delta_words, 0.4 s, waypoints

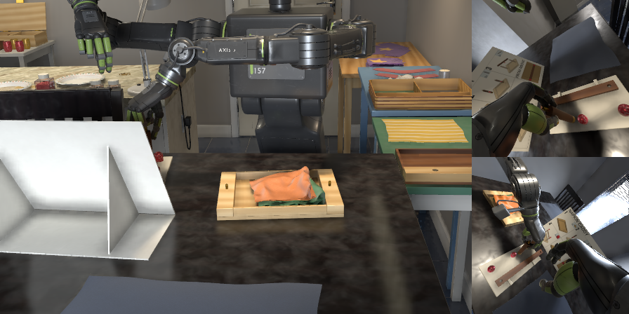R -347 284 1451, 0 100 0, 39 0 -92, 42, tips 15 19 124, 24 75 125, 6 76 125, -10 40 66, -21 39 60. L -237 444 1359, 0 100 -2, 95 0 30, 14, tips 15 -33 124, 24 -62 125, 6 -61 124, -10 -40 59, -21 -40 53. Base. Camera 1482, -2 35 94, 100 4 0

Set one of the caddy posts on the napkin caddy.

R right 0 open 1t500501500i500500500m500500500r500500500l500500500 L right 16 up 39 near 5 tipaway 0 close 14t502484495i498512496m500506497r500499498l500499498 B500500500
